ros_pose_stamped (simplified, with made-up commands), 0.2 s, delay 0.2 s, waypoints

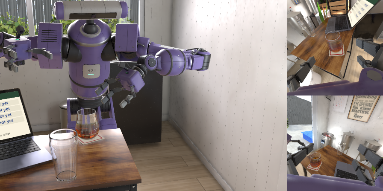R 491 -241 1206, 85 51 -16, 51 -86 -2, 128. L 503 34 1023, 43 -73 -53, -87 -50 0, 128. Camera 1777 -131 1468, -92 22 -31, 23 97 1
right_pose: {position: {x: 0.4905, y: -0.2407, z: 1.2062}, orientation: {x: -0.736, y: -0.195, z: -0.623, w: 0.179}}
right_gripper: {position: 0.1279}
left_pose: {position: {x: 0.5034, y: 0.0343, z: 1.0225}, orientation: {x: 0.758, y: -0.437, z: 0.419, w: 0.241}}
left_gripper: {position: 0.1280}

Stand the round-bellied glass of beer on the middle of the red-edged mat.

right_pose: {position: {x: 0.4906, y: -0.2407, z: 1.2060}, orientation: {x: -0.736, y: -0.195, z: -0.623, w: 0.179}}
left_pose: {position: {x: 0.5035, y: 0.0342, z: 1.0232}, orientation: {x: 0.758, y: -0.437, z: 0.419, w: 0.242}}
